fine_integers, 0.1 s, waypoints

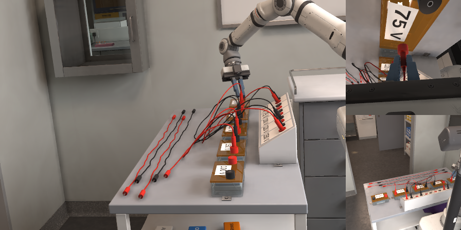R 521 -310 92, -22 55 -80, -93 -38 -1, 12. Camera 351 1624 516, 22 -94 -25, -97 -21 -9
52072,-31003,9163,-22306,14977,7281,1155

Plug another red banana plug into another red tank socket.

52090,-30996,8942,-22444,15047,7135,2155
